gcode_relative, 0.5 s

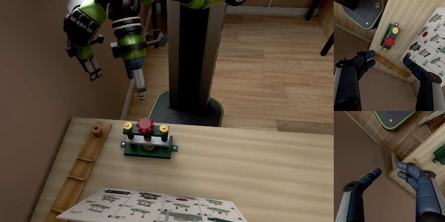R 353 -288 927, -1 0 -100, 49 87 0, 34, tips 0 -26 145, 12 25 146, -12 25 146. L 496 -19 1096, -1 -1 -100, 82 57 -1, 61, tips 0 39 145, 12 -38 147, -12 -38 147. Base. Camera 869 190 1542, -56 -20 -80, -31 95 -2

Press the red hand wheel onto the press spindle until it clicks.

M2
